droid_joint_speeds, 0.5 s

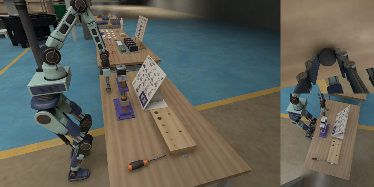R joints -25 36 -12 130 27 15 -9, 374 91 33, 0 0 -100, -2 -100 0, 38. Torso joints 358. Base. Camera 319 -1096 699, 23 82 -53, 96 -27 0

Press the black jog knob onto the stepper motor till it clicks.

[-0.35, -0.57, -0.45, 0.00, -0.41, 0.59, 0.32, 0.81, 0.000, 0.000, 0.000, 0.000]
